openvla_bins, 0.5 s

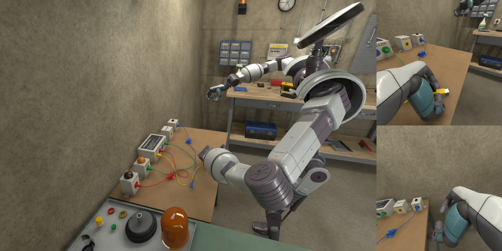R 187 -204 1575, -36 93 -9, -81 -27 52, 12, tips 24 36 133, 26 81 135, 9 54 93. L 167 231 1239, 47 61 64, 49 42 -76, 2, tips 26 -40 132, 27 -72 134, 9 -54 90. Base. Camera 803, -1 -87 -49

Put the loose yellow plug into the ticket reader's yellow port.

128 128 128 128 128 128 25 128 128 128 128 128 128 128 128 128 126 116 124 128 125 126 1 129 126 127 129 131 127 128 127 123 128 128 128
